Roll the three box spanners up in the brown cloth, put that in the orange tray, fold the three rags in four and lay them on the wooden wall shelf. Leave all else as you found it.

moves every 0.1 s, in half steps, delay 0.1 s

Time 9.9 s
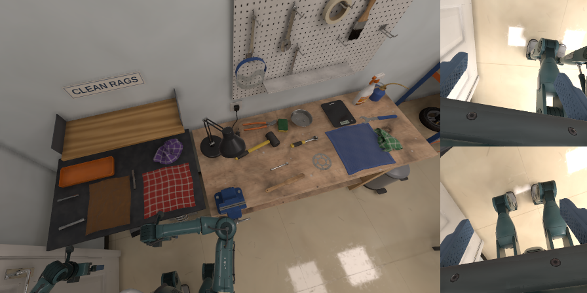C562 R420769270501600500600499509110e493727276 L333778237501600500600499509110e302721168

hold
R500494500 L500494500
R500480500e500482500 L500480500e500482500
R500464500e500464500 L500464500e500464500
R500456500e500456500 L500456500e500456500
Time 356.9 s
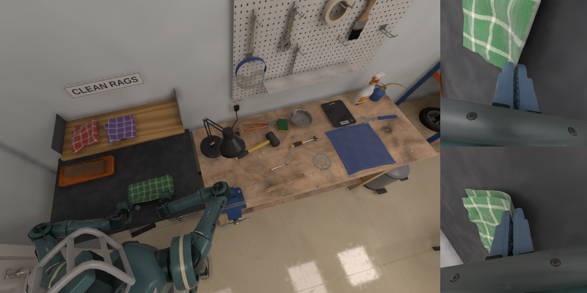C562 R412802331486580558519560422003e490740316 L356802317486580559520560423004e291740271

R503510486 L504510484
hold
R500500498
hold
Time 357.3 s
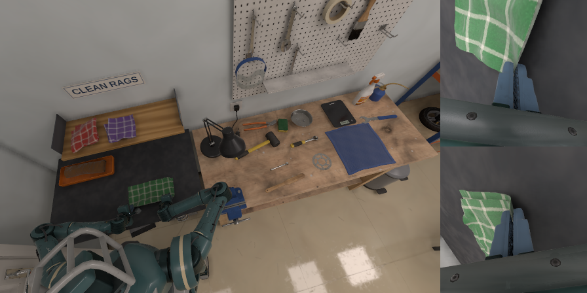C562 R412804328486580558519560422003e490741315 L356804315486580559520560423004e292743271

hold
R499496506500500500513 L499496504500502500512
R498492510 L498494508
L498494508
L500498502
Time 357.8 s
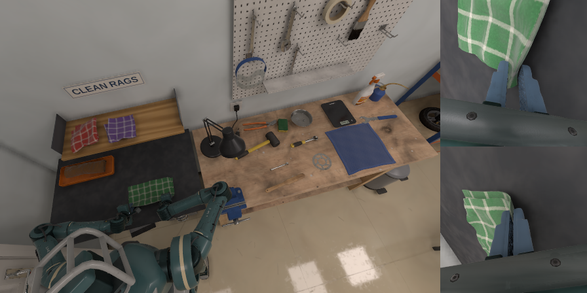C562 R412803329486580558519560422003e490740316 L356803316486580559519560423016e292742271

R501500496 L501500494
R503498488 L503500486
R506498477 L506498477
R508498469 L507496471
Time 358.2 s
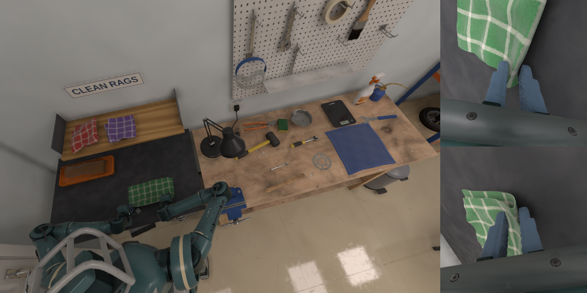C562 R412802328486580558519560422016e490740316 L357802314486580559519560423016e292742271

R506498475 L506496475
R504498484 L504498483
R502500492 L502500492
hold
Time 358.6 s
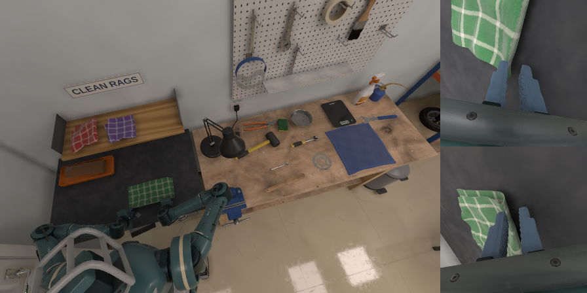C562 R413802323486580558519560422016e490742315 L358802309486580559519560422016e292743270

hold
R500500500
R500498500
R498494500499496498500 L496494499
R496488499497492495505 L492486500496498499500
R494478500494486490500 L484474498492498498500
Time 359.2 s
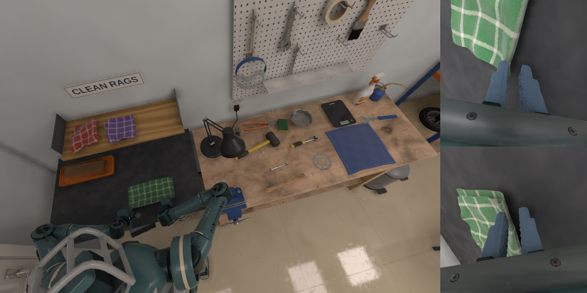C562 R413802323486580558520560422016e490741315 L358801309486580559519560422016e291743270

R490470500489480485510 L476466496490500498500
R485468502490476483500 L467464500490500498500
R483472504490476483505 L462468503490498498500
R480480505489474485500 L459472506490498498500e471460468
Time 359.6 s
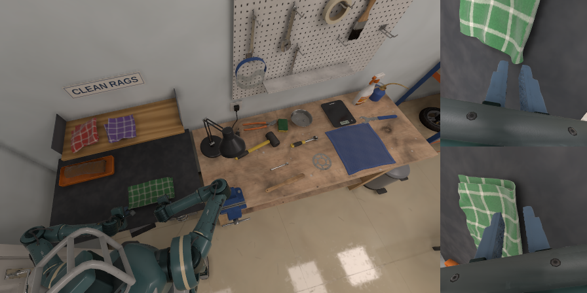C562 R411796323486585551537552423026e489735318 L352795309487584553520555419016e286737266

R477488509489472485504 L456474510490498498500
R473492510489472485500 L454476511490498498500
R473492510491472487505 L452478511490498498500
R475492510491472487500 L454478509491498496500
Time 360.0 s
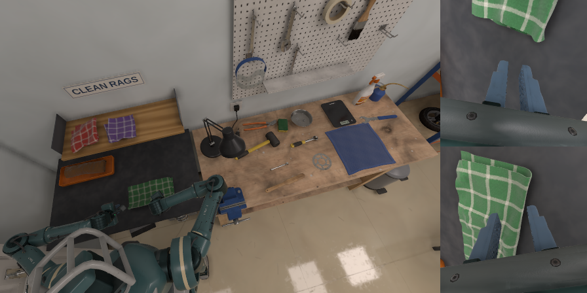C562 R406793324488591540558540429035e484728320 L343789310488588547522548415016e280729258

R475492510491472487505 L454478509489498495500
R475492508491472487500 L454476509490498498500
R475492508489472487505 L459480508492498498500
R475492510489472487500 L469486507494498499500
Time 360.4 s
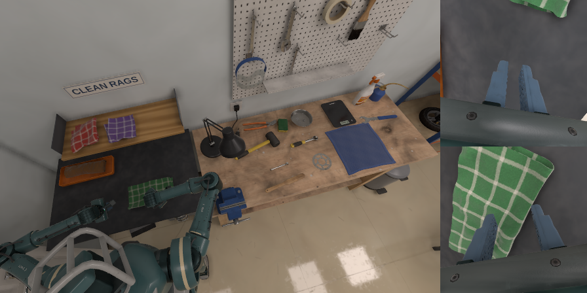C562 R401791326489594531575528440045e479724322 L333784313490591540525541412016e276724250

R475492510491472487504 L480490505496500499500
R475494510491472487500 L491494502498500500500
R477496509491472487505
R479498509492470490500
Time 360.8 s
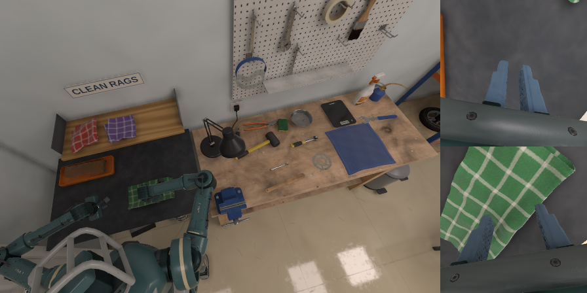C562 R395789329493598521588516456054e472722324 L328781314491593537526538411016e275723247

R479502509492470492505
R480508507493470494500
R480512507493468496504
R480512507493468496500
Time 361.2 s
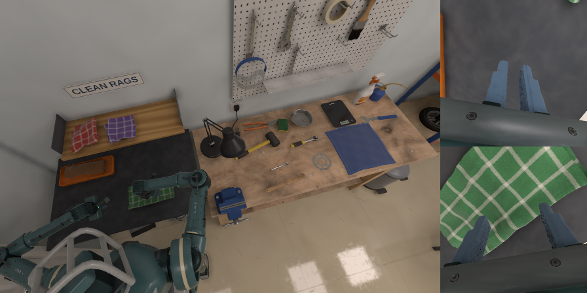C562 R390790330496599513597507477064e466721324 L328781314491593537526538411016e275723247

R480512507493470494500
R480512505493470494500
R482512506493468496500
R482512508493468496500
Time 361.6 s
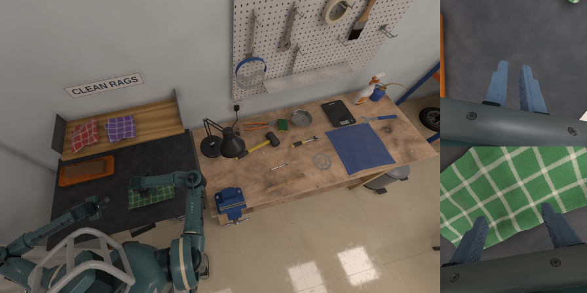C562 R386792332497600506600503500068e461723324 L328781314491593537526538411016e275723247

R482516508495472497500
R486524505495478497500
R493532502497486497500
R498538501
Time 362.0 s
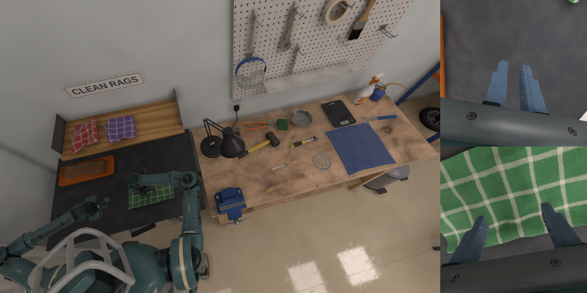C562 R382796333499600501598501521068e455726324 L328781314491593537526538411016e275723247

R498540500500498500500
R500530502
R500520500
hold
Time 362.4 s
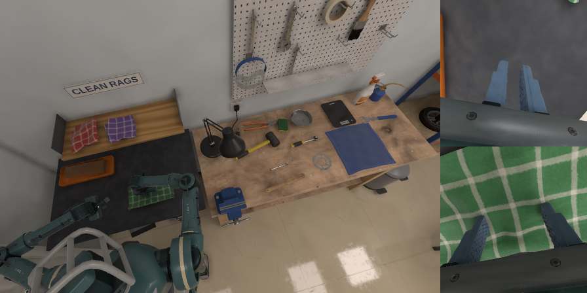C562 R382804334500600500597500524068e453730323 L328781314491593537526538411016e275723247

R500502500
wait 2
R500502500
R500506500
R500510500
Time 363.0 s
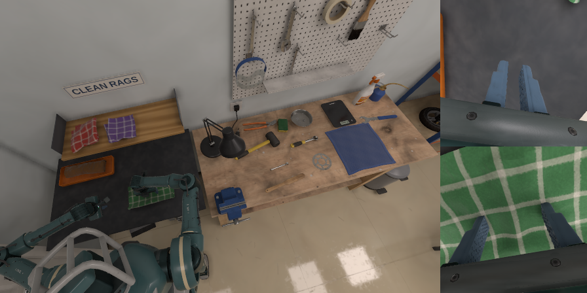C562 R382805334500600500597500524068e453731323 L328781314491593537526538411016e275723247

R500510500
R500512500
L500502502
R500510500
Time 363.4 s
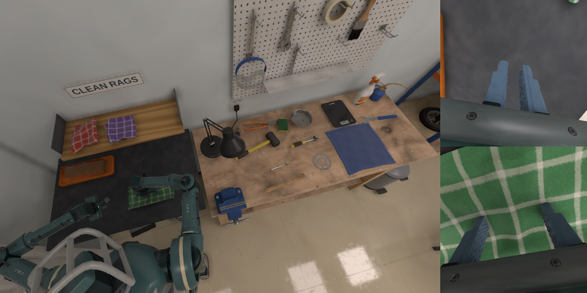C562 R382806334500600500597500524068e453731323 L328781313491592537526538411016e275723247

hold
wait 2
R500508500500500502496
hold
R500510500
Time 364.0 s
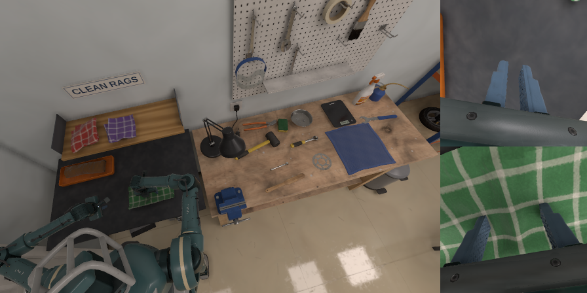C562 R382806334500600500597500524064e453731323 L328781314491593537526538411016e275723247

hold
R500510500500500502496
hold
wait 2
R498508500500498502496
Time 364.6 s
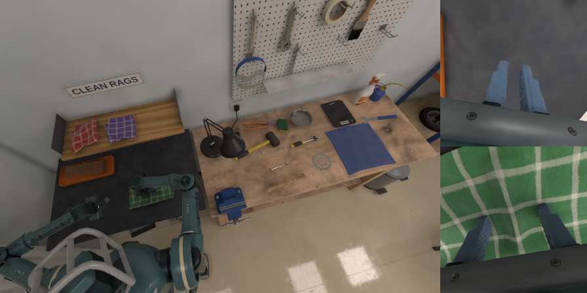C562 R382806334500600500597500524060e453731323 L328781314491592537526538411016e275723247

hold
hold
R500510498
hold
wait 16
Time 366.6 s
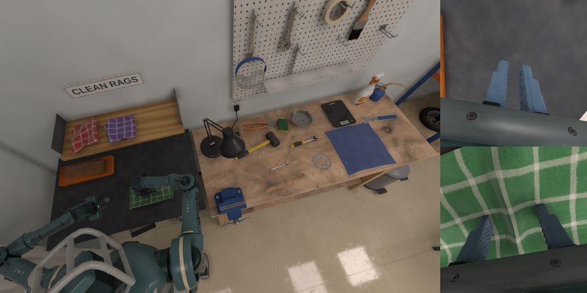C562 R382806334500600501597500524056e453731323 L328781314491593537526538411016e275723247

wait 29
R500510500500500502495
hold
hold
R499510498
R499510498498500501496
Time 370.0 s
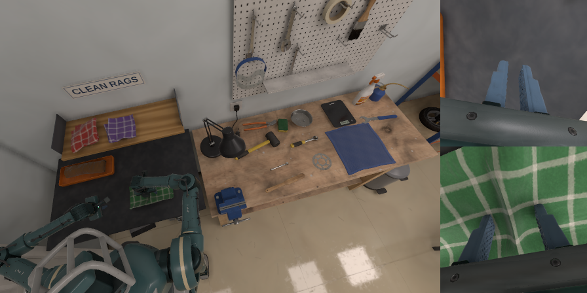C562 R382806334500600501597500524052e453731323 L328781314491593537526538411016e275723247

hold
hold
hold
R499510498500500502496
hold
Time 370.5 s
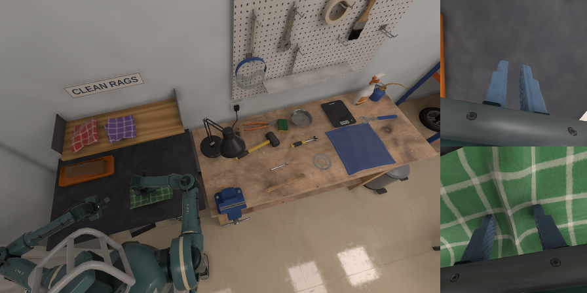C562 R382806334500600500597500524048e453731323 L328781314491593537526538411016e275723247

hold
hold
R499510498500500500495
hold
hold
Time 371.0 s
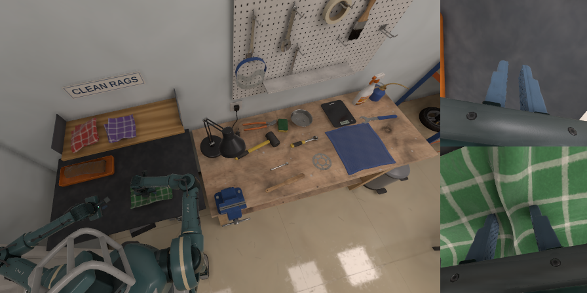C562 R382806334500600501597500524040e453731323 L328781314491593537526538411016e275723247

hold
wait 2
R500510498498500501496
hold
hold
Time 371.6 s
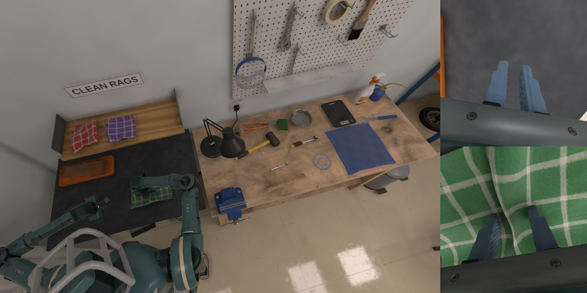C562 R382806334500600500597500524036e453731323 L328781314491593537526538411016e275723247

hold
R499510498500500500496
hold
hold
hold
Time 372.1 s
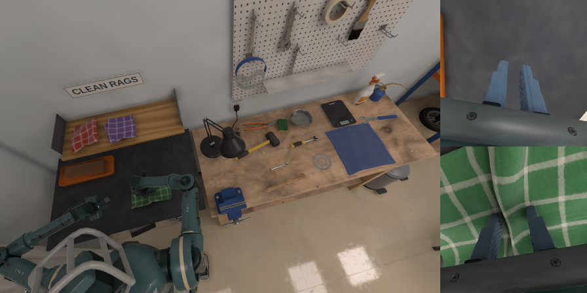C562 R382806334500600501597499524032e453731323 L328781314491593537526538411016e275723247

R500510498500500502496
hold
hold
hold
R500510498498500500495
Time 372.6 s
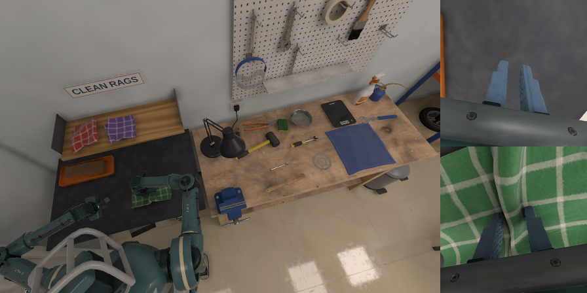C562 R382806334500600501597500524029e453731323 L328781314491593537526538411016e275723247

hold
hold
hold
R500512498500498502496
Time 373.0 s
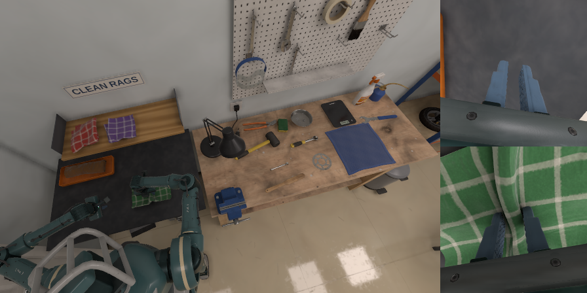C562 R382806334500600500597500524024e453731323 L328781314491593537526538411016e275723247

hold
R500510498500500500500
hold
R500510498498500500495
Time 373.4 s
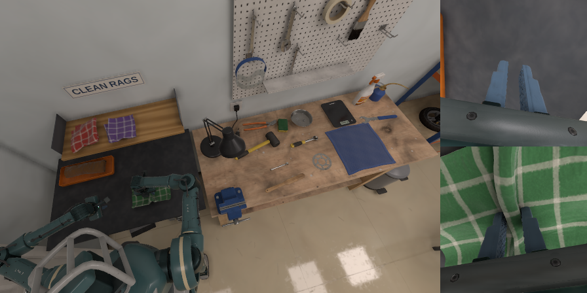C562 R382806334500600501597500524021e453731323 L328781314491593537526538411016e275723247

hold
hold
R500510498500500500500
R500510498500500500492
R500512498500500500492
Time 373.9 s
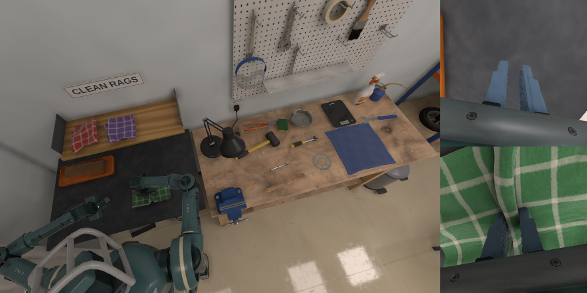C562 R382806334500600500597500524016e453731323 L328781314491593537526538411016e275723247

R502510500500500500495
R502510499498500500495
hold
hold
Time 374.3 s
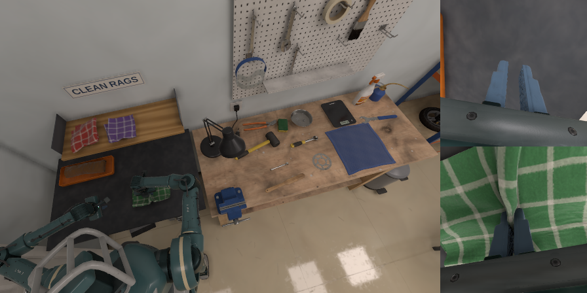C562 R382806334499600500597500524004e453731323 L328781314491593537526538411016e275723247

R502512499
hold
R502510499
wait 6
R502512500
hold
R502510499
hold
hold
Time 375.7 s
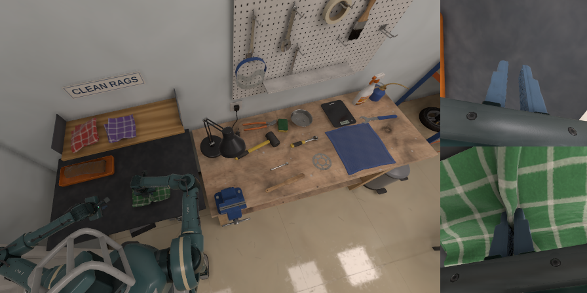C562 R382806334499600500597501524004e453731323 L328781314491592537526538411016e275723247

hold
hold
hold
hold
R502512499
hold
hold
R502510499
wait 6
R502512500
hold
R502510499
hold
hold
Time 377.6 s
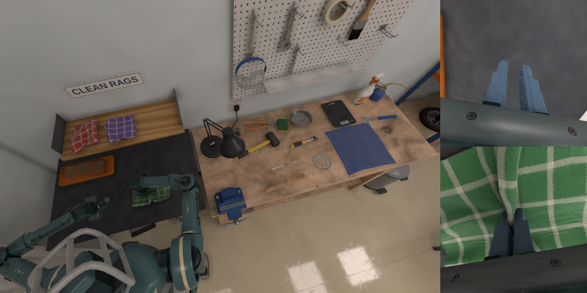C562 R382806334499600500597501524004e453731323 L328781314491592537526538411016e275723247

hold
hold
hold
R502512499
hold
hold
R502510499
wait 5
R502512500
hold
hold
R502510499500500500497
hold
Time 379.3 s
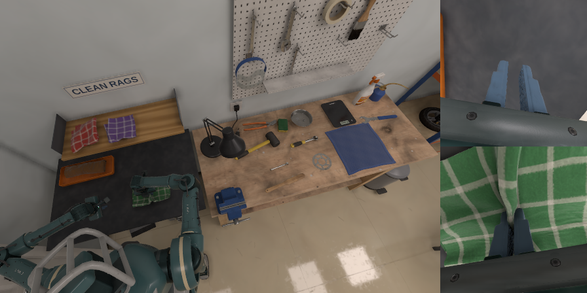C562 R382806334499600500597501524004e453731323 L328781314491592537526538411016e275723247

hold
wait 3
R500502500
hold
R502496500
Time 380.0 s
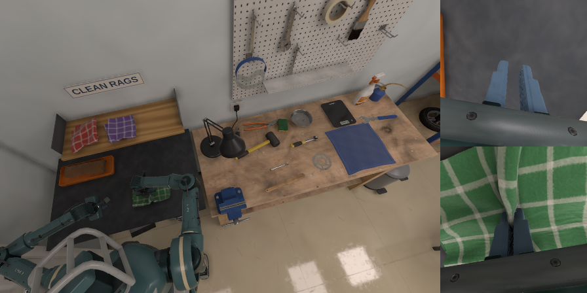C562 R382806334499600500597501524003e453731323 L328781314491593537526538411016e275723247

R502486499
R500480500
R500478502500500498500
R500478500
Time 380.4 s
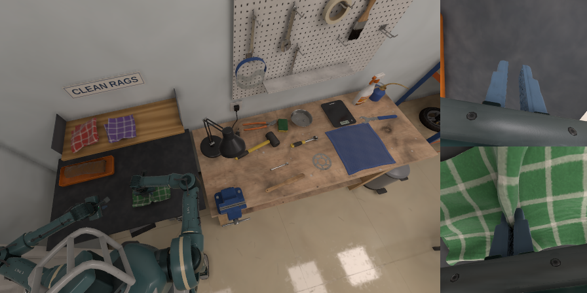C562 R382803334499600500597501524003e454730323 L328781314491593537526538411016e275723247

R499478498
R500480500498500500500
R501482502
R501486502
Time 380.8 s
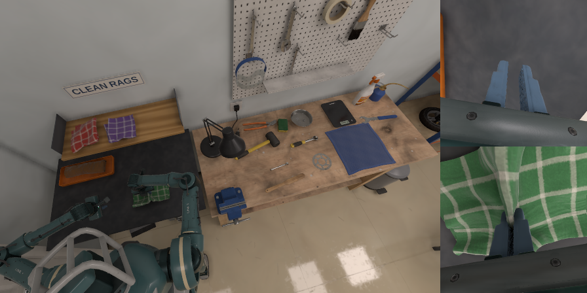C562 R382798334500600500597500524003e454727324 L328781314491593537526538411016e275723247

R500492500
R498496500
hold
R500500500
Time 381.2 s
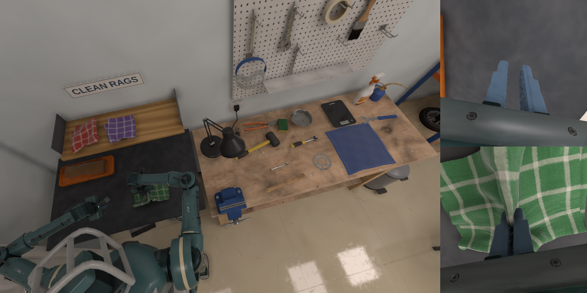C562 R382796334500600499597500524003e454726324 L328781314491593537526538411016e275723247

hold
R500498500
R500490500
R500480502
R499462504502500500500
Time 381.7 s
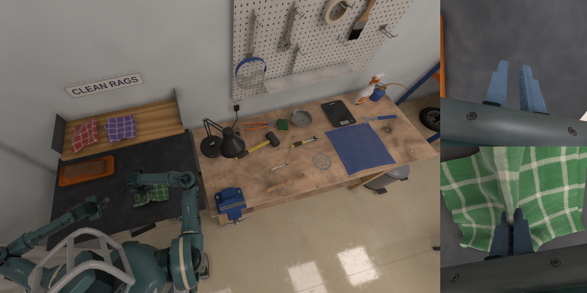C562 R382795334500600499597500524003e454726324 L328781314491593537526538411016e275723247

R499446504
R499436504502500500500
R499434504504500501500
R499434504
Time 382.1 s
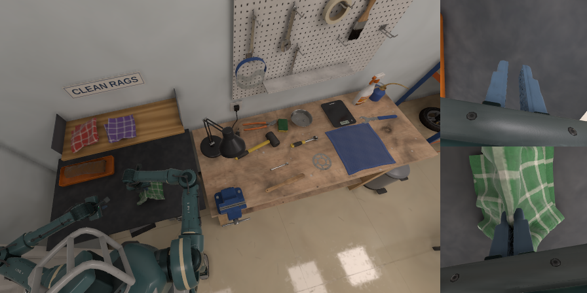C562 R381783335500600501597500524003e455720324 L328781314491593537526538411016e275723247

R499434504502502500500
R499436506504504501500
R499438506504506501500
R499446506505514503500
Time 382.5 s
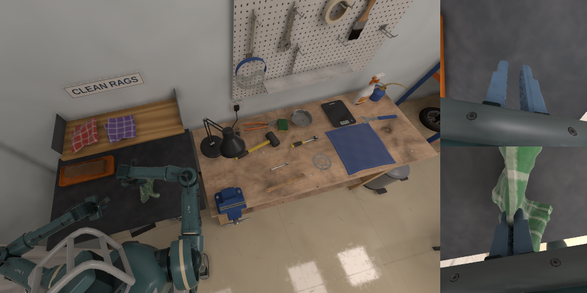C562 R381768336499600504598500522003e456713324 L328781314491593537526538411016e275723247

R497452505509520506500
R499454506511522507500
R499454506509524506500
R499456506508524508500
